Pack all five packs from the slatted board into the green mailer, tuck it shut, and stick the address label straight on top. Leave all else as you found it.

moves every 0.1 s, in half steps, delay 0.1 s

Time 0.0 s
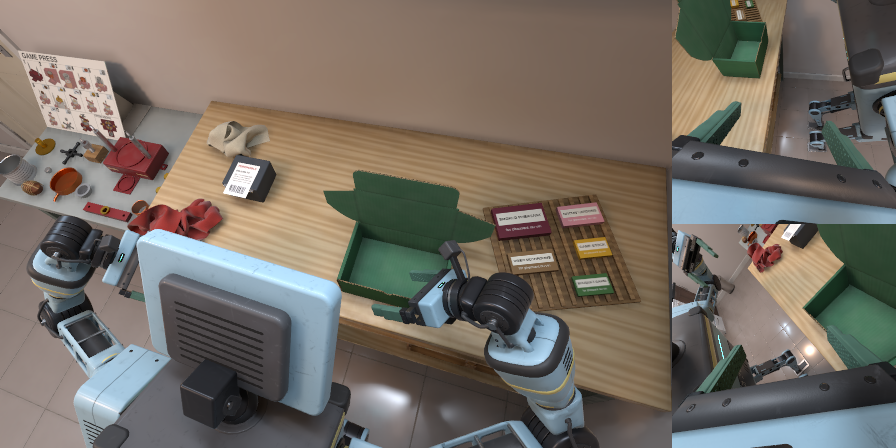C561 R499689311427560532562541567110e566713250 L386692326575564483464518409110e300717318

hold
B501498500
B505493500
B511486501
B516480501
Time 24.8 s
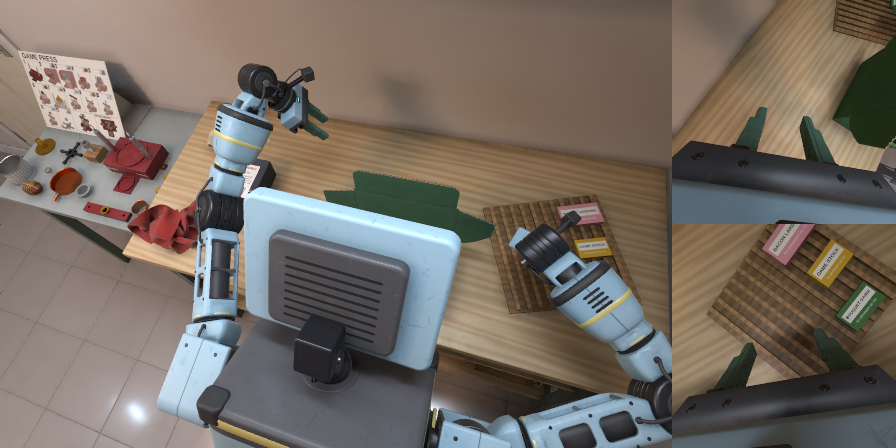C561 R585734348529590533576500435079e607697261 L463699425554584502504500400046e404691364

R559510561502548498500e477494563
R559510561502548498500e476492567
R559508561502546498500e470496571
R559510561502546498500e466498571
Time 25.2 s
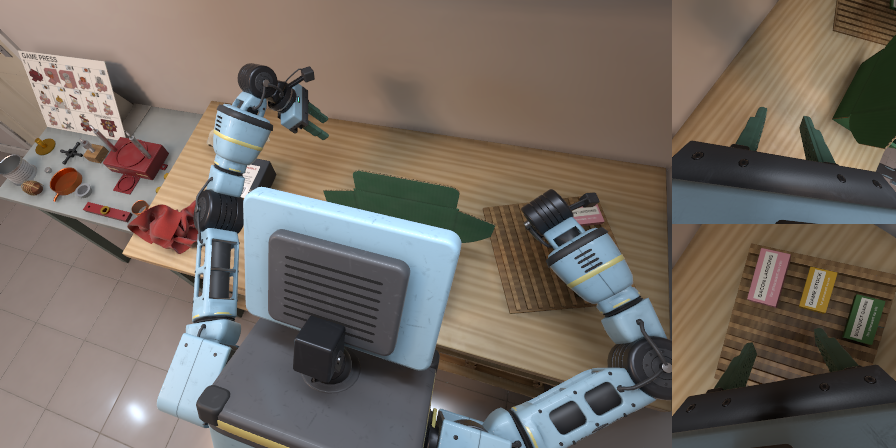C561 R599736361539590521547500412079e603696275 L463699425554584502504500400046e404691364

R557510561502546498500
R555508559502544498500
R545508547502536498500
R531506533502526498500
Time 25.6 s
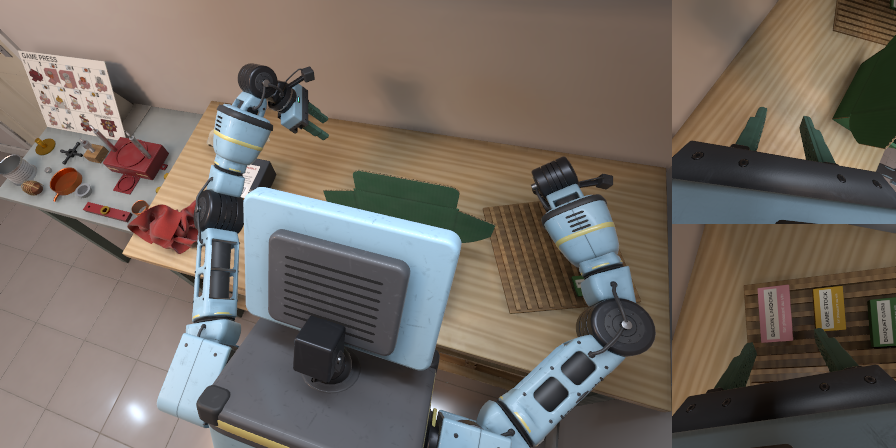C561 R611738373545589507515500401079e594696291 L463699425554584502504500400046e404691364

R514502518
R504498508500502498500
R500498502
hold
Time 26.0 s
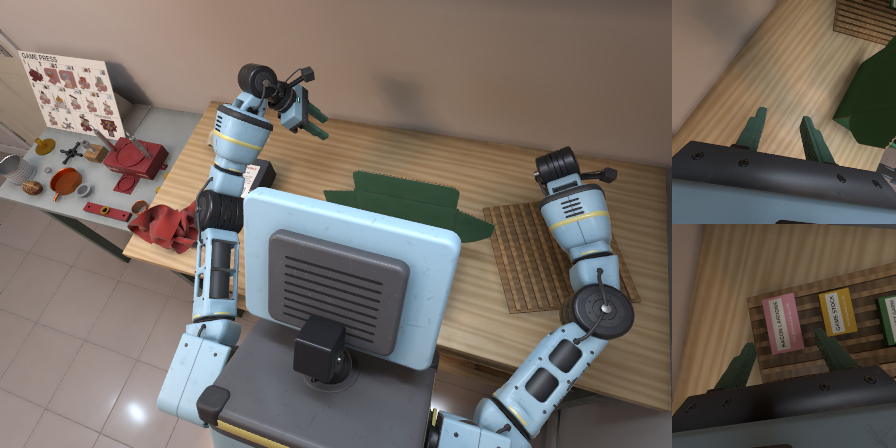C561 R614739377546589503506500400079e588696298 L463699425554584502504500400046e404691364

hold
hold
R508514500
R518530502500502500500
R524542501
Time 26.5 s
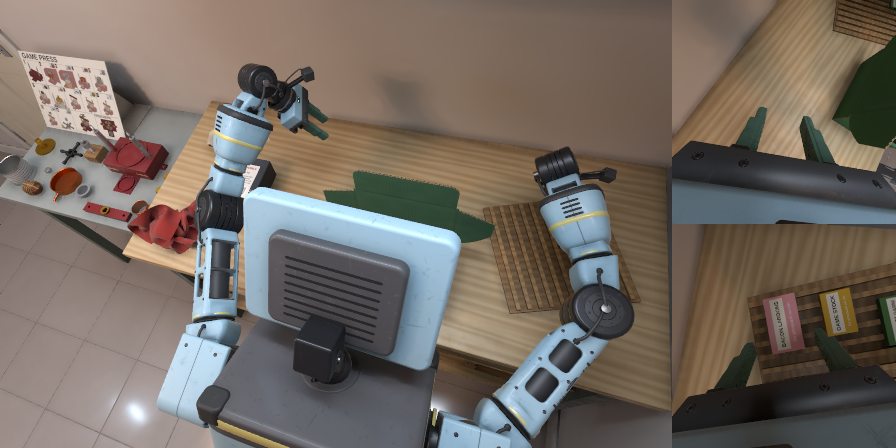C561 R615740377546589503507500400079e588697298 L463699425555584502504500400046e404691364

R524544501
R520536500
R516530500
R514524500
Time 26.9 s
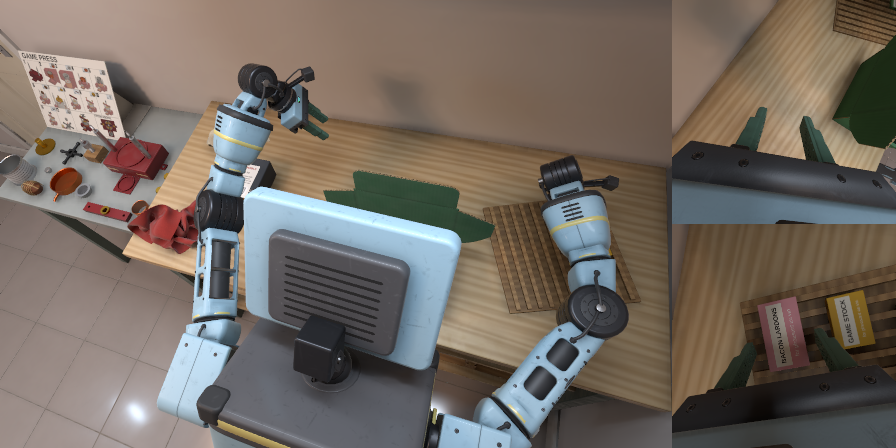C561 R620749377546589502506500400079e588701299 L463699425554584502504500400046e404691364

R510520502
R504512500
hold
hold
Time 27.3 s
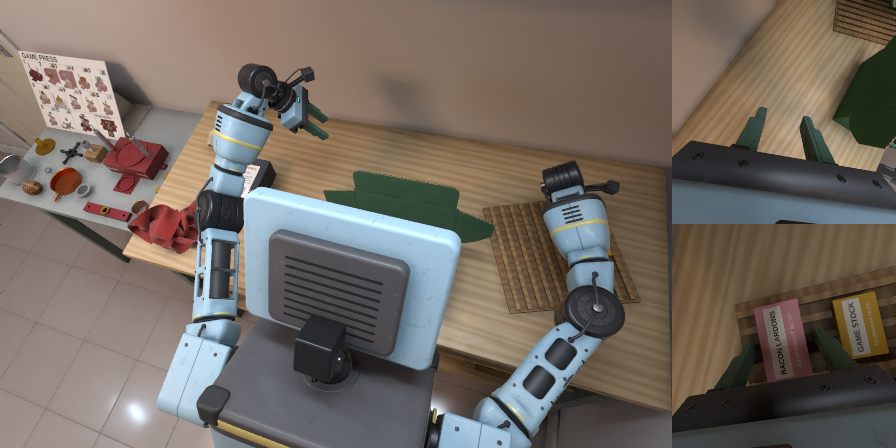C561 R622753377546589502506500400079e588703299 L463699425554584502504500400046e404691364

R500498500500500500470
hold
hold
hold
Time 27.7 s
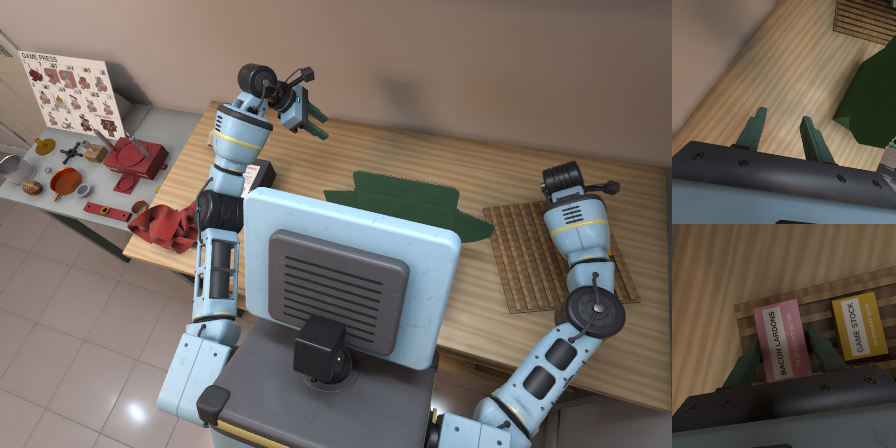C561 R622753377546589502506500400059e588703299 L463699425555584502504500400046e404691364

hold
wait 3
R500484500
R498464500
R490440492500496500500
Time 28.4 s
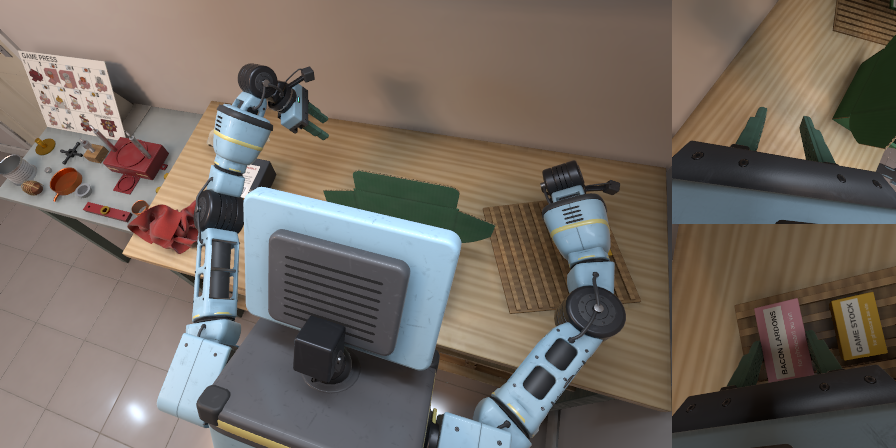C561 R622752377546589502506500400057e588703299 L463699425554584502504500400046e404691364

R478430483500488500500
R459446467500480500500
R443472455500474502500
R435484448500468502500
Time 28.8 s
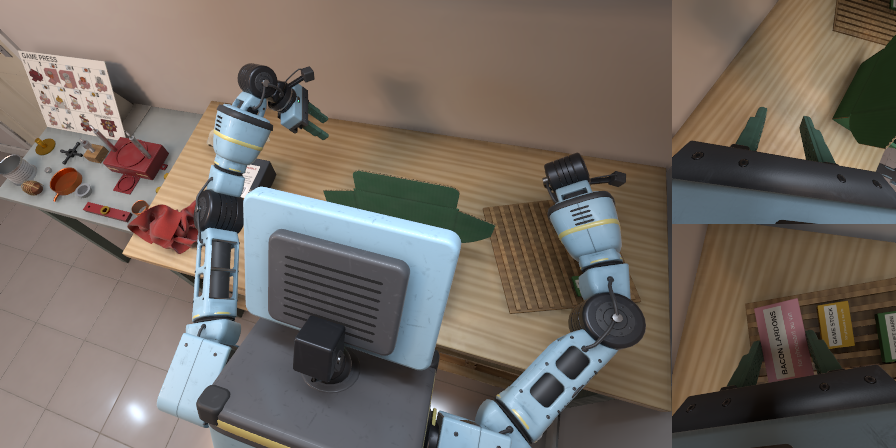C561 R617739373546589507515500401057e593697293 L463699425555584502504500400046e404691364

R427486442498464502500
R421486438498462500500e533492437
R417488438498462500500e525492439
R417488438498462502500e521494446
